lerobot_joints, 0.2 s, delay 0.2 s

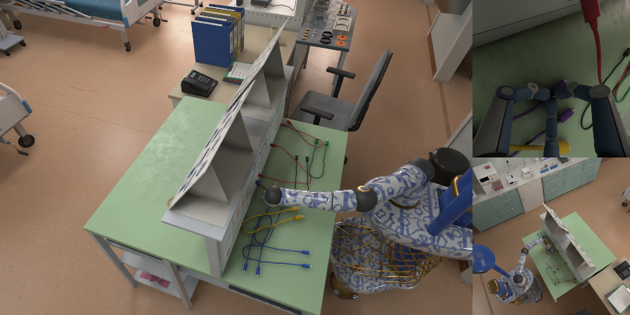R joints -54 80 -68 55 35 79 155, 614 166 10, 5 -55 -83, -83 -50 27, 7, tips 0 -10 132, 13 7 131, -8 5 132. Torso joints 467. Base. Camera 532 962 1185, 21 -62 -75, -95 -32 0
{"j1.pos": -54.0, "j2.pos": 80.0, "j3.pos": -68.1, "j4.pos": 54.7, "j5.pos": 34.8, "j6.pos": 79.1, "j7.pos": 155.0, "grip.pos": 5, "thumb_x.pos": 0.0, "thumb_y.pos": -10.4, "thumb_z.pos": 131.6, "index_x.pos": 12.6, "index_y.pos": 7.1, "index_z.pos": 131.0, "middle_x.pos": -8.3, "middle_y.pos": 5.4, "middle_z.pos": 131.9, "t1.pos": 467.4, "forward.pos": 0.0, "left.pos": 0.0, "turn_left.pos": 0.0}

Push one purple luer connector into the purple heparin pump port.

{"j1.pos": -54.1, "j2.pos": 78.4, "j3.pos": -68.6, "j4.pos": 54.7, "j5.pos": 33.9, "j6.pos": 80.4, "j7.pos": 154.4, "grip.pos": 0, "thumb_x.pos": 0.0, "thumb_y.pos": -9.0, "thumb_z.pos": 130.8, "index_x.pos": 10.9, "index_y.pos": 6.2, "index_z.pos": 130.6, "middle_x.pos": -5.7, "middle_y.pos": 3.1, "middle_z.pos": 130.1, "t1.pos": 467.6, "forward.pos": 0.1, "left.pos": 0.0, "turn_left.pos": 0.0}
